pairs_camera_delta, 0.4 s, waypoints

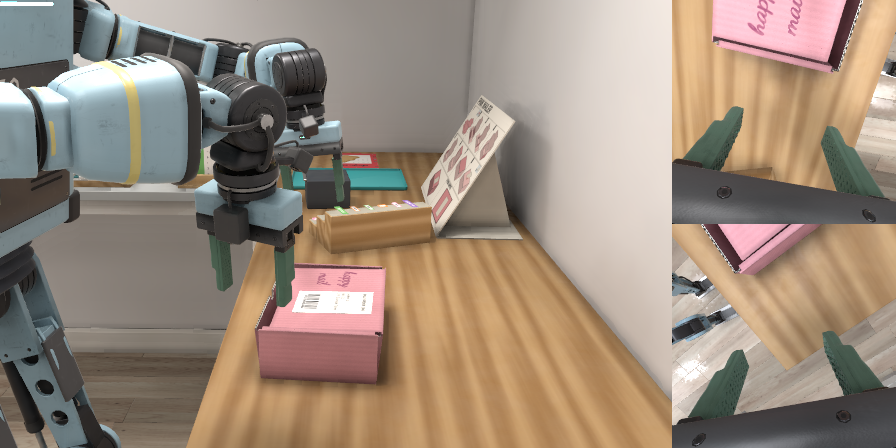R -96 72 781, 0 90 43, 90 19 -39, 70. L -35 -48 1145, 12 95 30, -99 8 14, 74. Base. Camera 494, 1 -95 -31

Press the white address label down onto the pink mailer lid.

done
